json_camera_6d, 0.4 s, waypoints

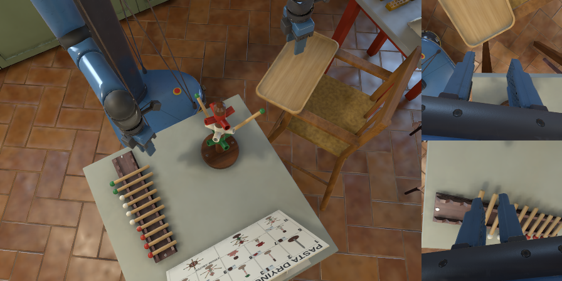R -197 26 1003, 15 52 84, 83 40 -39, 20. L 256 -295 983, 15 36 92, 33 86 -40, 44. Base. Camera 1859, -3 -38 -93
{"right": {"position": [-0.197, 0.026, 1.003], "rotation": [0.542, -0.755, 0.370, 0.828, 0.401, -0.393], "gripper": 0.020}, "left": {"position": [0.256, -0.295, 0.983], "rotation": [0.931, -0.365, -0.011, 0.332, 0.856, -0.396], "gripper": 0.044}, "base": [0.000, 0.000, 0.000]}

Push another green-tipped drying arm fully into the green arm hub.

{"right": {"position": [-0.254, 0.080, 1.027], "rotation": [0.798, -0.598, 0.079, 0.577, 0.719, -0.388], "gripper": 0.021}, "left": {"position": [0.256, -0.295, 0.983], "rotation": [0.931, -0.365, -0.011, 0.332, 0.856, -0.396], "gripper": 0.044}, "base": [0.000, 0.000, 0.000]}
